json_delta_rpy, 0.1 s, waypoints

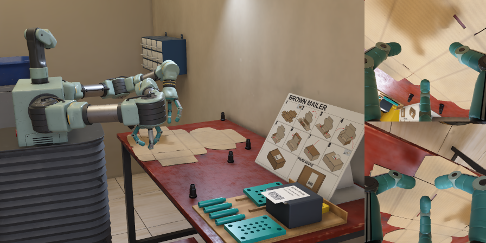R 416 -74 61, 0 10 -100, -1 100 10, 32, tips 0 -24 132, 21 12 132, -21 12 132. L 561 178 96, -15 -34 -93, 30 88 -37, 81, tips 0 49 147, 42 -24 147, -42 -24 147. Base. Camera 122 -1682 604, 25 93 -26, 96 -27 -3

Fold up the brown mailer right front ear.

{"right": {"position": {"x": 0.0, "y": 0.4, "z": 0.0}, "rotation": {"roll": -0.2, "pitch": 0.1, "yaw": 0.0}, "thumb": {"thumb_x": 0.0, "thumb_y": 0.4, "thumb_z": 0.9}, "index": {"index_x": 0.1, "index_y": 0.4, "index_z": -0.1}, "middle": {"middle_x": -0.1, "middle_y": 0.4, "middle_z": -0.1}}, "left": {"position": {"x": 20.4, "y": -19.3, "z": -35.0}, "rotation": {"roll": 18.0, "pitch": -8.8, "yaw": -11.5}, "thumb": {"thumb_x": 0.0, "thumb_y": 0.9, "thumb_z": 0.1}, "index": {"index_x": -0.1, "index_y": -0.3, "index_z": 0.2}, "middle": {"middle_x": 0.1, "middle_y": -0.4, "middle_z": 0.2}}, "base": {"forward": 0.0, "left": -0.2, "turn_left": 0.0}}
